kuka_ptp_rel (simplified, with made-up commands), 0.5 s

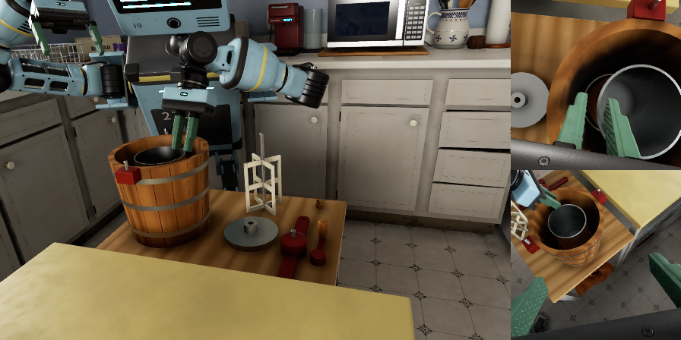R joints 144 55 -48 119 -77 102 30, 439 -220 414, 55 33 -77, 63 -77 11, 110. L joints 126 19 -67 93 -107 91 40, 600 16 215, 37 -25 -90, -52 -85 2, 20. Torso joints 244. Base. Camera 1367 116 477, -91 7 -40, 10 99 -5

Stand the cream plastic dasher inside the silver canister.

R: PTP_REL {A1 -0.03, A2 0.05, A3 0.02, A4 -0.01, A5 0.01, A6 -0.01, A7 -0.05}
L: PTP_REL {A1 0.85, A2 13.47, A3 6.49, A4 11.70, A5 9.21, A6 5.77, A7 -3.89}
L: GRIP(36.1)
